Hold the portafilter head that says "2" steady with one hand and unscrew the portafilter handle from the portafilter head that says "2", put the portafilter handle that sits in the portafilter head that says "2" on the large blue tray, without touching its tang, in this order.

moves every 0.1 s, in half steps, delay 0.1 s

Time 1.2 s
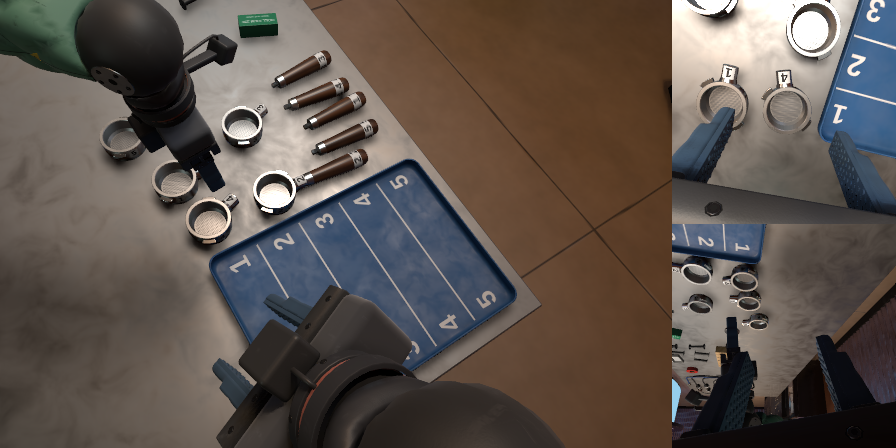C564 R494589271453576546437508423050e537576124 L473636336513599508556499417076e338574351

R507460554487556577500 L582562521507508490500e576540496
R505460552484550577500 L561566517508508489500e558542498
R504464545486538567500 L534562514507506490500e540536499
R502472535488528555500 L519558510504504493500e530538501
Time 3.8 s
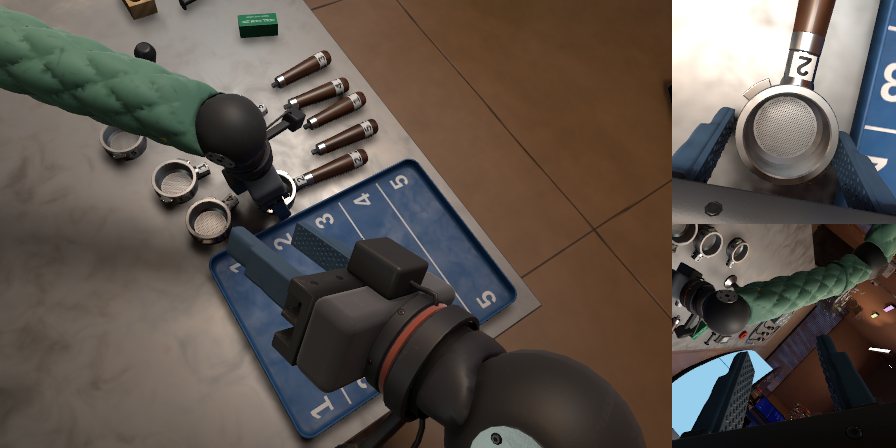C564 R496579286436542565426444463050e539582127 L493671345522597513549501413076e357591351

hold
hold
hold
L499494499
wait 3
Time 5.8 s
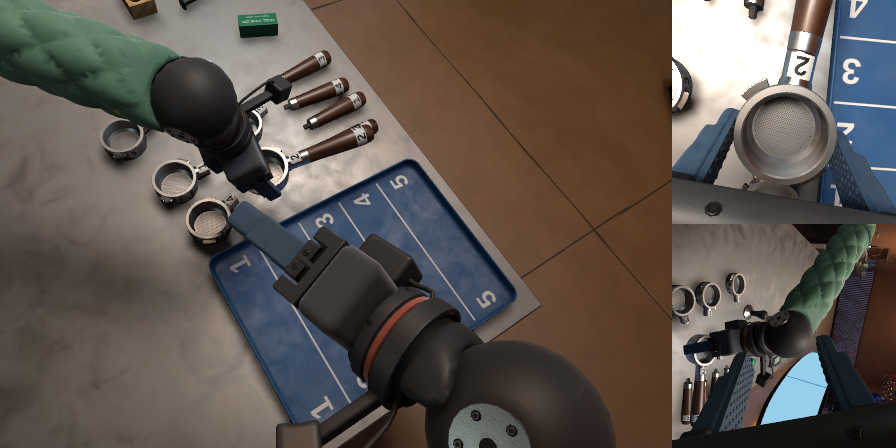C564 R494581288436541564457411515050e537573127 L489649342533592519540505408069e346582352

R494506503447534552500 L453452471532534470500
R497506503447534552500 L456450468531532468500
R496506501446534553500 L453450465531534468500e412514502
R493504502447534552500e486460517 L451448464532534470500
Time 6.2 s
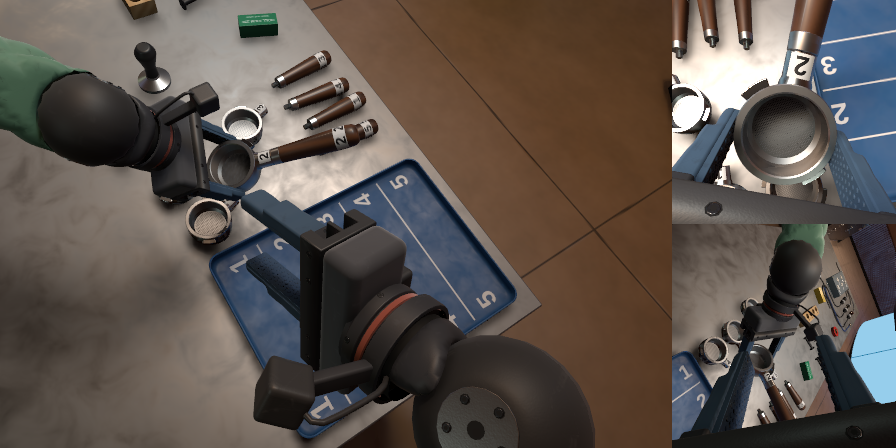C564 R493583289436541564501416554050e535565126 L479638336558577528519520404069e326582353

R492506503447534552500 L450446466532534470500
R490508504446534553500 L453448465529532470500
R487510510447534555500 L456454468526530473500
R485512513449534553500e482460533 L461458471525528474500
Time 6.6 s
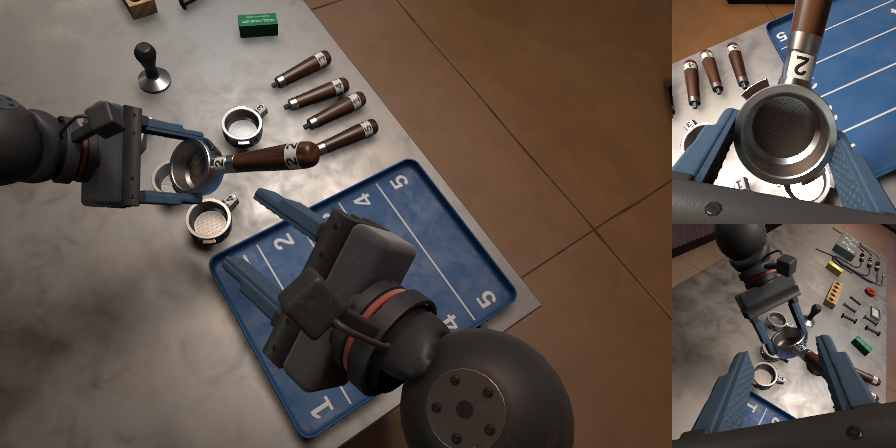C564 R492585290435541564543450575050e531555128 L469628329579556526503539408069e306586352

R482516516450532549500 L467462474522524477500
R478518517454530545500 L471468475519520480500
R475522520461526537500 L474472478515516484500
R476518519474518527500 L480478483511512488500
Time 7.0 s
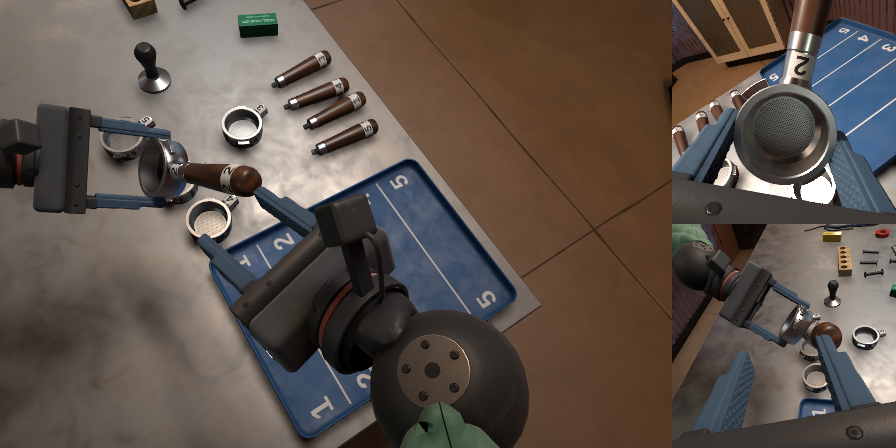C564 R488588294436541565571499571050e527546133 L462621324591538519494554416069e291592350

R485510510486508514500 L488484489507508493500
R494502500
hold
hold
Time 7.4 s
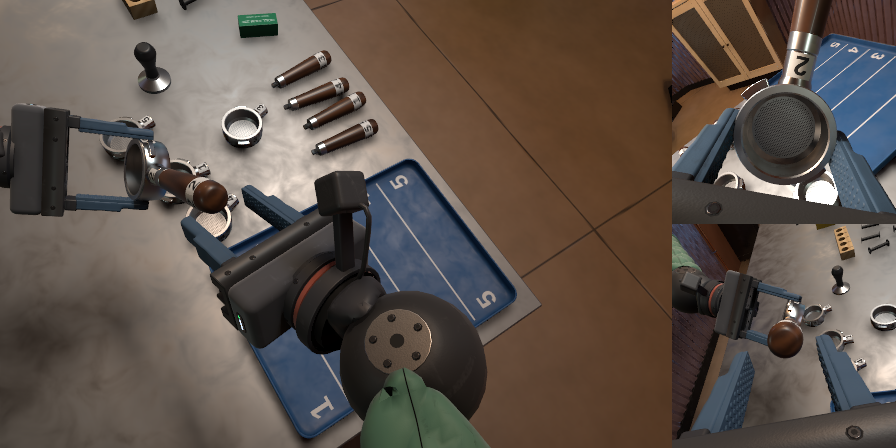C564 R485591297436541565575517564050e526544137 L459619322593532515492559420069e287593349

R499496496
hold
R499496496
R500494494
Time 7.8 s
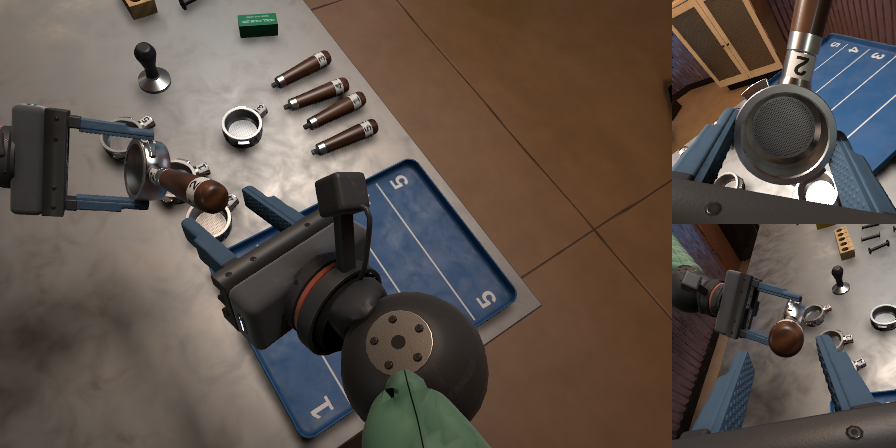C564 R485591297436541564575517564050e526544137 L459619322593533515492559420069e287593349

hold
hold
hold
R497498497499502501494
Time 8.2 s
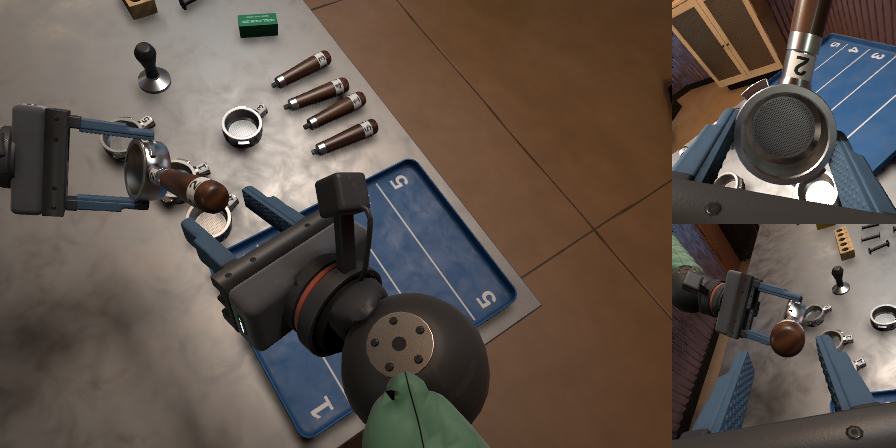C564 R485591297436541565575517564050e526544136 L459619322593533515492559420069e287593349

R494502503493508507500
R489506509487516513500
R483510514482522519500
R479514519479522519500
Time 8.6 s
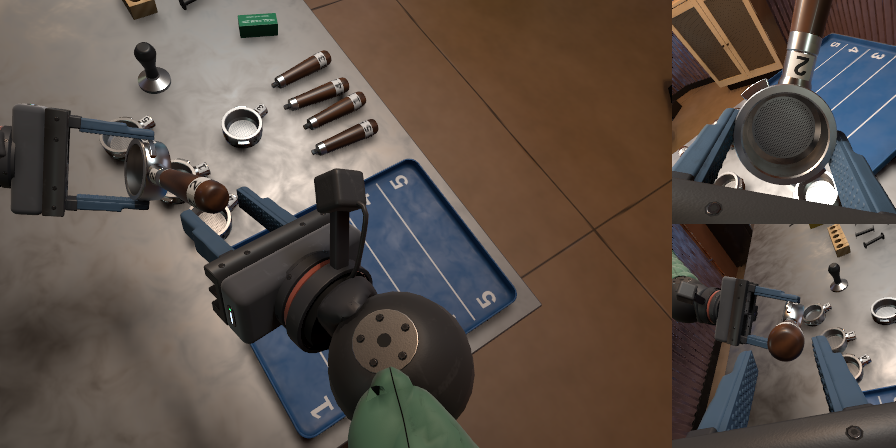C564 R483592298438541567578525557044e525542137 L459619322593533515492559420069e287593349

R471520530487514513500
R465524539494506506500
R468522536
R475516526
